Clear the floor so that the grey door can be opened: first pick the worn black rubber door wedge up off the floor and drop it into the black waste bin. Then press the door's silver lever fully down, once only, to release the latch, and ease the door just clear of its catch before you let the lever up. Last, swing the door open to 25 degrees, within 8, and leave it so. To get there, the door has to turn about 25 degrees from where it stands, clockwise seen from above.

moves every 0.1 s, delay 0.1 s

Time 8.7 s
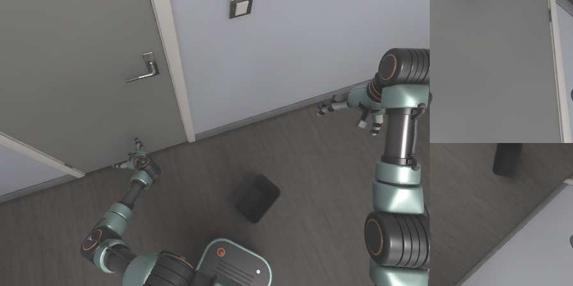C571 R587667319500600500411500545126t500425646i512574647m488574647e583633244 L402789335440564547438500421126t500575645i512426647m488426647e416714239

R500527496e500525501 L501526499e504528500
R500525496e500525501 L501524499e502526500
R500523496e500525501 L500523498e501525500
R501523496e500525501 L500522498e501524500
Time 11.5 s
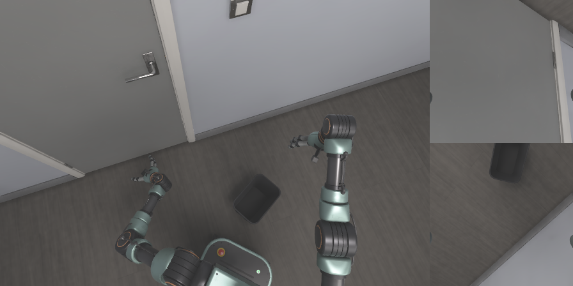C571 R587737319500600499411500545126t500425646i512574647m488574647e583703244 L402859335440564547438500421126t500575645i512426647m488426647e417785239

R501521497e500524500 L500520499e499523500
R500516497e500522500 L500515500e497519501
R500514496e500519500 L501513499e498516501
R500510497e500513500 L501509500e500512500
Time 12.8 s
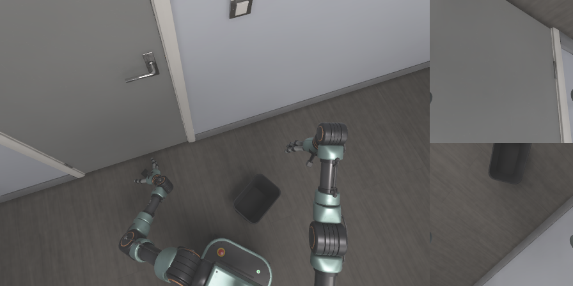C571 R587749319500600500411500545126t500425646i512574647m488574647e583717244 L402871335440565547438500421126t500575645i512426647m488426647e416798239

R500517498e500518500 L501516500e501519500
R501521498e500521500 L501519499e501522500
R501524497e500523500 L500523499e502525500
R501527497e500525501 L500526499e503527500
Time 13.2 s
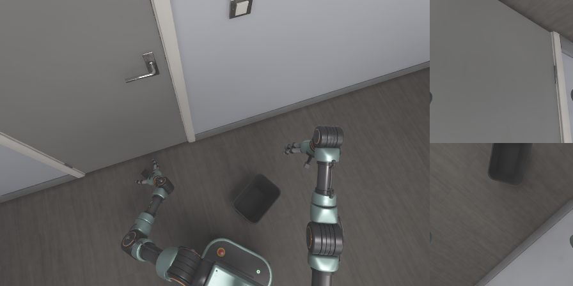C571 R587756319500600500411500545126t500425646i512574647m488574647e583724244 L402878335440564547438500421126t500575645i512426647m488426647e416805239

R500528497e500526501 L500528499e504529500
R500526497e500525501 L501525499e503526500
R500524497e500525501 L500523499e502525500
R500522497e500524500 L500521500e500523500
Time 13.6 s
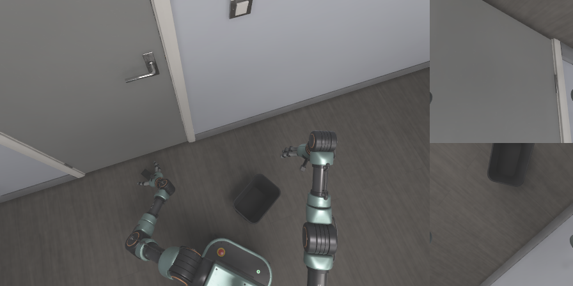C571 R587768319500600499411500545126t500425646i512574647m488574647e583734244 L402890335440565547438500421126t500575645i512426647m488426647e417816239

R500524497e500525501 L500523499e501525500
R501524497e500525500 L500523499e501525500
R501524497e500526501 L500523499e501525500
R501523497e500525500 L500522500e501524500
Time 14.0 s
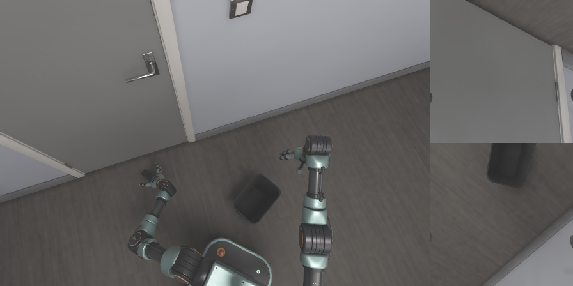C571 R587778319500600499411500545126t500425646i512574647m488574647e583744244 L402899335440564547438500421126t500575645i512426647m488426647e417826239

R500524497e500525501 L501523500e501525500
R500524497e500525500 L501523500e501525500
R500525497e500525501 L500524499e501525500
R500525498e500525501 L500523499e501525500
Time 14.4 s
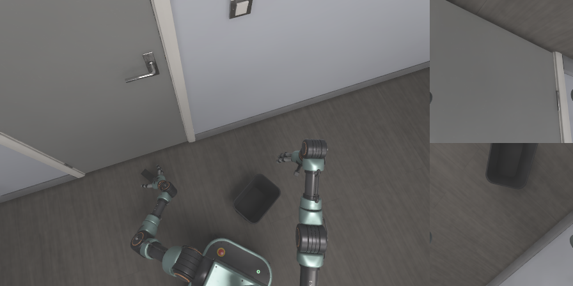C571 R587787319500600499411500545126t500425646i512574647m488574647e583754244 L402909335440565547438500421126t500575645i512426647m488426647e417836239

R500525498e500525500 L500524499e501525500
R500524497e500525501 L500523500e502525500
R501522497e500525500 L500521500e500524500
R501523497e500525501 L500522499e500524500
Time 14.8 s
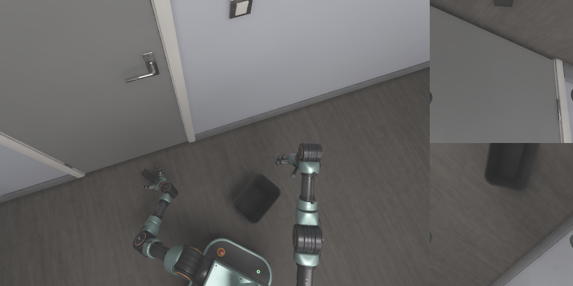C571 R587798319500600499411500545126t500425646i512574647m488574647e583764244 L402919335440564547438500421126t500575645i512426647m488426647e417846239

R501523497e500524500 L500522499e500524500
R500524497e500525501 L500523499e501525500
R500524498e500525501 L500523500e502525500
R500524498e500525501 L500523500e502525500
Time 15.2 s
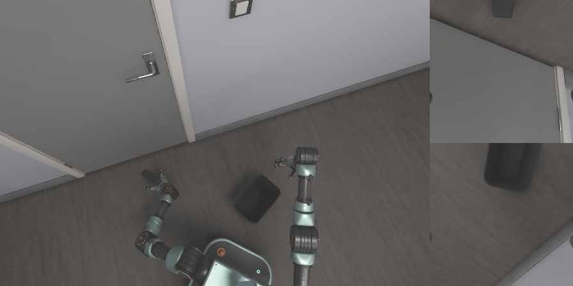C571 R587807319500600499411500545126t500425646i512574647m488574647e583774244 L402929335440564547438500421126t500575645i512426647m488426647e417856239

R500524498e500525500 L500523500e501525500
R500523497e500524500 L500522500e501524500
R500524497e500525501 L500524499e501525500
R500523498e500525501 L501523500e501525500
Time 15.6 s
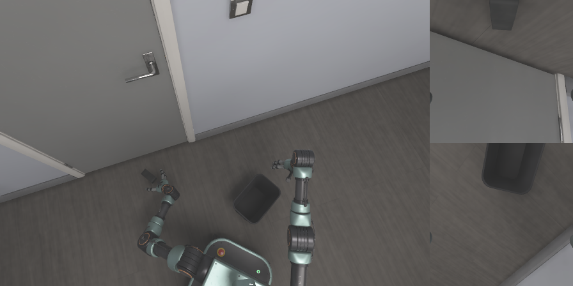C571 R587817319500600499411500545126t500425646i512574647m488574647e583784244 L402939335440564547438500421126t500575645i512426647m488426647e417866239

R501524498e500525501 L500523499e501525500
R501525498e500526501 L500523500e501525500
R501524498e500525501 L500523499e501524500
R500523497e500524500 L500522500e501524500
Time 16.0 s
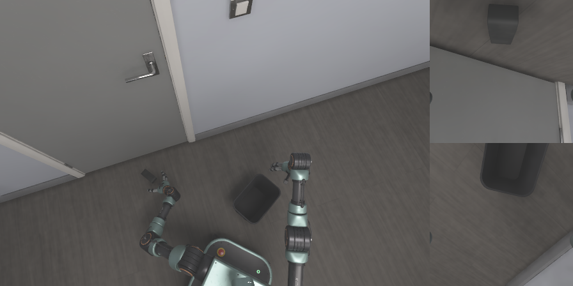C571 R587828319500600499411500545126t500425646i512574647m488574647e583794244 L402950335440564547438500421126t500575645i512426647m488426647e417876239

R500522497e500524500 L500521500e500524500
R500520498e500525500 L500519500e498522500
R500515498e500521500 L500515500e497518500
R500512498e500516500 L500511500e498514500
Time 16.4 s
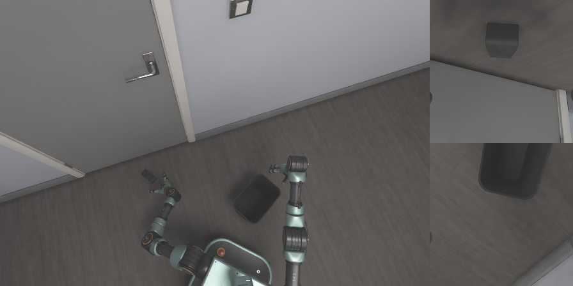C571 R587837319500600500411500545126t500425646i512574647m488574647e583804244 L402959335440564547438500421126t500575645i512426647m488426647e417886239

R501508499e500510500 L500507500e499511500
R501505499e500506500 L500504500e501506500
hold
hold
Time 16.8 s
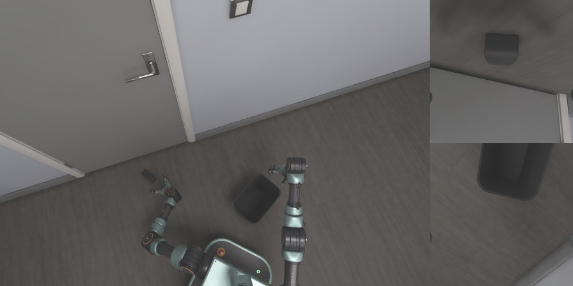C571 R587841319500600500411500545126t500425646i512574647m488574647e583809244 L402962335440564547438500421126t500575645i512426647m488426647e416890239

hold
L498502501t500493500i500507500m500507500
L496505503t500488500i500512500m500512500
L492510506t500489500i500512500m500512500
L489514509t500491500i500511500m500511500
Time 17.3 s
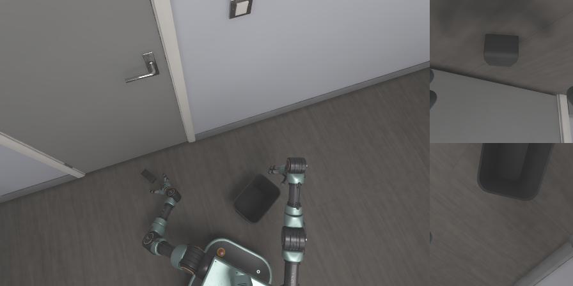C571 R587841319500600500411500545126t500425646i512574647m488574647e583809244 L401964336440564547438500421119t500569646i512433647m488433647e417891240

L485519512t500493500i500511500m500511500
L483521513501501500500t500494500i500511500m500511500
L483521513t500494500i500511500m500511500
L485520512t500494500i500511500m500511500
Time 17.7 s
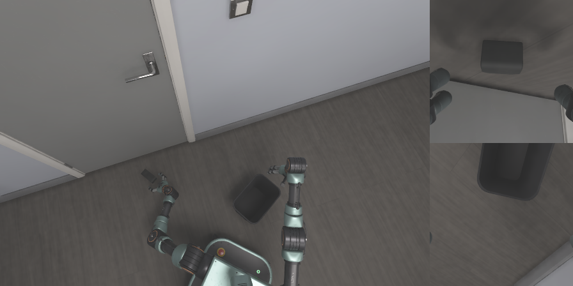C571 R587841319500600500411500545126t500425646i512574647m488574647e583809244 L395971340440564547438500421094t500558646i512447647m488447647e423895243

L487517511t500493500i500509500m500509500
L488514509t500492500i500504500m500504500
L490510507t500491500i500503500m500503500
L493507505t500498500i500501500m500501500
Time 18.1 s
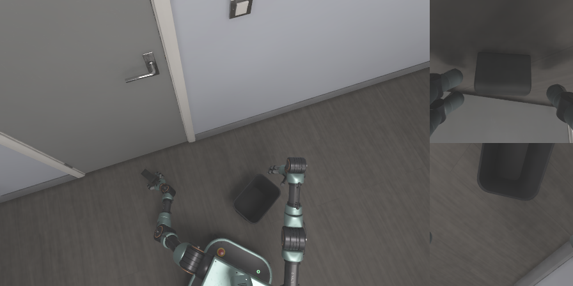C571 R587841319500600500411500545126t500425646i512574647m488574647e583809244 L390979345440564548438500422076t500550646i512457647m488457647e431898251

R500500498 L496504503t500496499i500508499m500508499
Lt500500499i500501500m500501500
L499500500t500496500
L500499500t500497500
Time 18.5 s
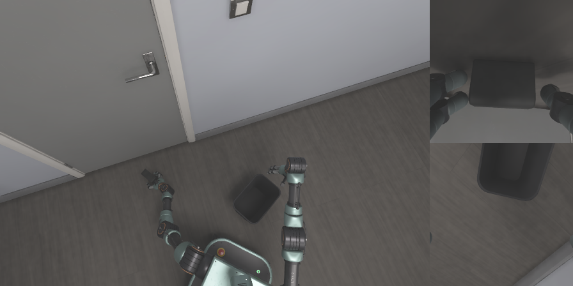C571 R587841319500600500411500545126t500425646i512574647m488574647e583809244 L388982347440564548438500422067t500545645i512461646m488461646e434898255

Lt500495500i500505500m500505500
Lt500495500i500505500m500505500
Lt500495500i500505500m500505500
Lt500495500i500505500m500505500
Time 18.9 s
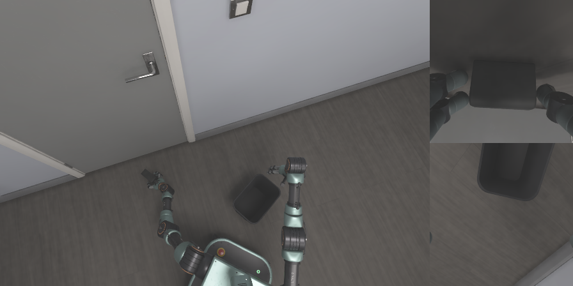C571 R587841319500600500411500545126t500425646i512574647m488574647e583809244 L388982347440564548438500422061t500541645i512463647m488463647e434898255

Lt500495500i500505500m500505500
Lt500495500i500505500m500505500
Lt500495500i500505500m500505500
Lt500495500i500506500m500506500
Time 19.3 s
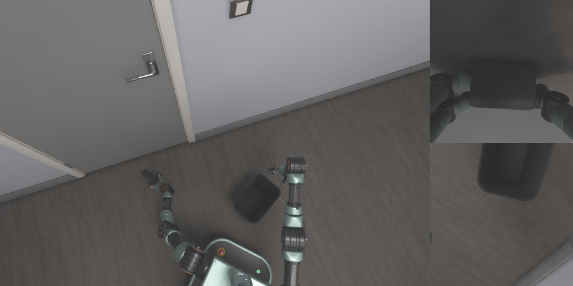C571 R587841319500600500411500545126t500425646i512574647m488574647e583809244 L388982347440564548438500422050t500535646i512468647m488468647e434898255

Lt500499500i500501500m500501500
Lt500488497i500508498m500509498
Lt500477493i500517495m500517495
Lt500469488i500524492m500524492
Lt500471489
Lt500471489i500524492m500524492
hold
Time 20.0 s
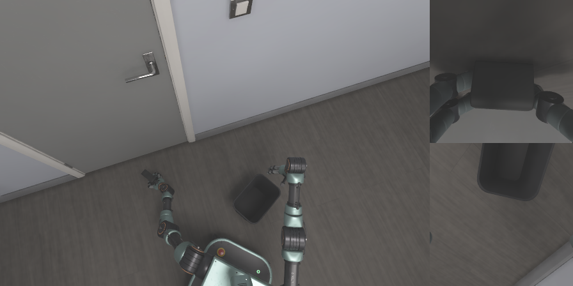C571 R587841319500600500411500545126t500425646i512574647m488574647e583809244 L387982347440564548438500422041t500530644i512472646m488472646e434898255

Lt500472490
hold
hold
hold
L499497501
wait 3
R500498498 L500497500
R500496498 L500495500
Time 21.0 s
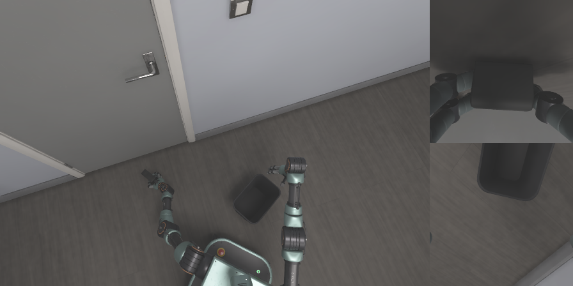C571 R587841319500600500411500545126t500425646i512574647m488574647e583809244 L387982347440564548438500422040t500529644i512472646m488472646e434898255

R500492498e500494500 L500491500e501494501
R501488499e500489500 L500487500e502489502
R501485499e500485501 L501483500e503484502
R500483499e500483500 L501481499e502483501
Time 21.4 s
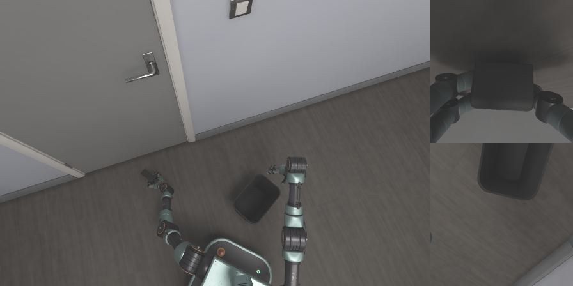C571 R587838319500600500411500545126t500425646i512574647m488574647e583806244 L387979347440564548438500422040t500529644i512472646m488472646e434896255

R500479498e500480500 L500477499e501480501
R500475498e500477500 L500474499e499478499
R501472498e500476499 L500470500e497476498
R500471499e500475499 L500469500e497476498
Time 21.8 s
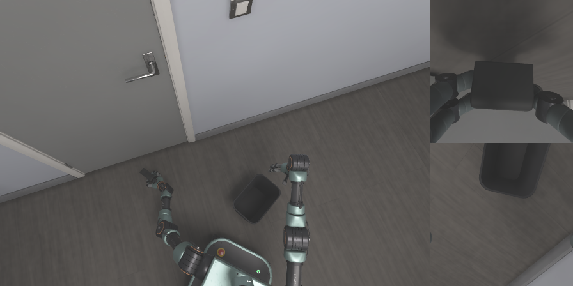C571 R587830319500600500411500545126t500425646i512574647m488574647e583798244 L387971347440564548438500422040t500529644i512472646m488472646e434887255

R500472499e500475500 L500471500e498476499
R500474499e500476500 L500474500e500477500
R501475499e500476500 L500474500e501477500
R501475499e500476500 L500473500e501476501
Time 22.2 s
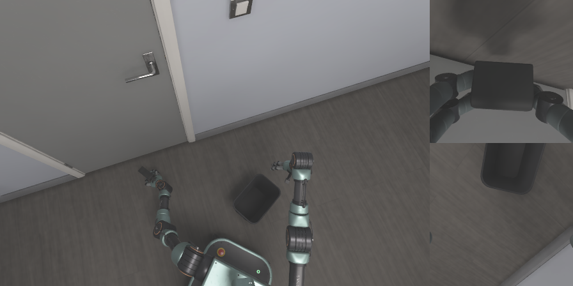C571 R587819319500600500411500545126t500425646i512574647m488574647e583788244 L387960347440564548438500422040t500529644i512472646m488472646e433877254

R500475499e500477500 L500474499e501477501
R500474499e500476500 L501473499e500477500
R500474499e500476500 L501473500e500477500
R501474498e500476500 L500472500e500476501
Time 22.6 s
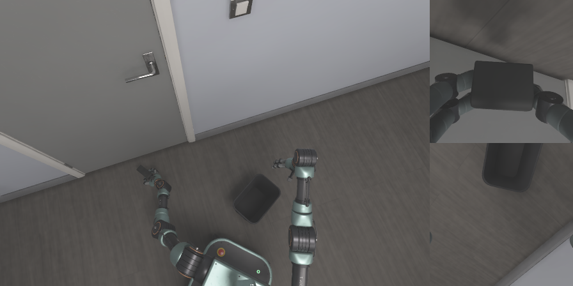C571 R587809319500600500411500545126t500425646i512574647m488574647e583778244 L387950347440564548438500422040t500529644i512472646m488472646e433867254

R501477499e500478500 L500476499e502477502
R500476499e500477500 L500475499e502477501
R500476499e500477500 L500475499e501477501
R500474498e500476500 L500472500e500476501
